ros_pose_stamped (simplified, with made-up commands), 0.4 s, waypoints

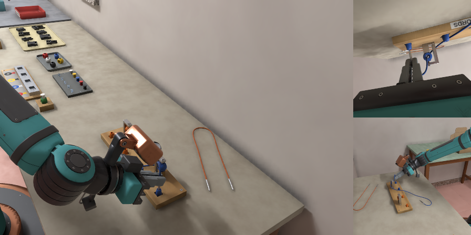R 587 -214 64, 81 34 -49, -38 92 0, 4. Camera 485 -712 566, 22 81 -55, 97 -21 7
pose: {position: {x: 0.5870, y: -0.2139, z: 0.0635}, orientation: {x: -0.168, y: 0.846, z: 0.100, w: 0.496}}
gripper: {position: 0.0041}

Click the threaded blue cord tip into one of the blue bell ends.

pose: {position: {x: 0.5871, y: -0.2134, z: 0.0503}, orientation: {x: -0.168, y: 0.846, z: 0.100, w: 0.495}}
gripper: {position: 0.0002}
